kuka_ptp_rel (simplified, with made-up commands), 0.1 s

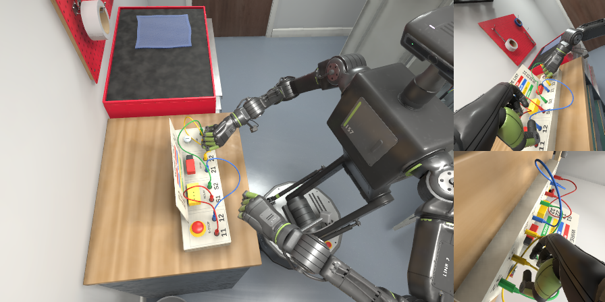R joints 5 37 -13 124 13 -51 -50, 522 -273 80, 78 -48 -41, 50 86 -6, 12, tips 17 28 107, 17 66 108, 6 44 69, -10 41 62, -22 40 58. L joints 64 49 -57 107 98 -50 -25, 486 74 182, 15 -36 -92, -31 87 -39, 15, tips 17 -26 106, 17 -68 108, 6 -43 74, -10 -40 66, -21 -39 59. Torso joints 469. Base. Camera 674 269 901, -23 -47 -85, -93 35 6

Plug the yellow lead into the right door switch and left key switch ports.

R: PTP_REL {A1 -0.89, A2 -0.22, A3 0.10, A4 1.83, A5 -0.83, A6 -1.12, A7 0.45}
R: GRIP(17.4)
R: SET_middle({middle_x 0.0, middle_y -1.1, middle_z 1.0})
R: SET_ring({ring_x 0.1, ring_y 0.4, ring_z 1.4})
